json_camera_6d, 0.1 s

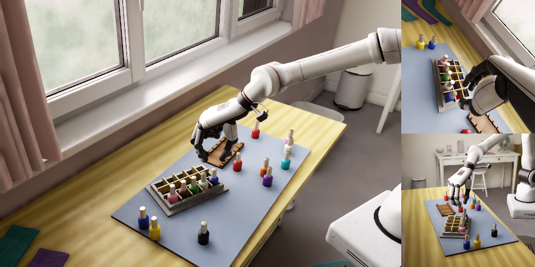R 42 67 1114, -4 84 54, -99 -10 8, 33, tips 21 39 177, 34 93 178, 9 94 178, -14 58 92, -31 55 84. Camera 782, 3 -84 -54
{"arm": {"position": [0.042, 0.067, 1.114], "rotation": [-0.122, 0.528, -0.840, -0.992, -0.102, 0.080], "gripper": 0.033, "thumb": [0.021, 0.039, 0.177], "index": [0.034, 0.093, 0.178], "middle": [0.009, 0.094, 0.178], "ring": [-0.014, 0.058, 0.092], "little": [-0.031, 0.055, 0.084]}}

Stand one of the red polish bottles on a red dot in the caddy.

{"arm": {"position": [0.084, 0.051, 1.148], "rotation": [-0.111, 0.536, -0.837, -0.993, -0.089, 0.074], "gripper": 0.033, "thumb": [0.022, 0.039, 0.177], "index": [0.034, 0.094, 0.178], "middle": [0.009, 0.094, 0.178], "ring": [-0.014, 0.057, 0.094], "little": [-0.030, 0.055, 0.084]}}
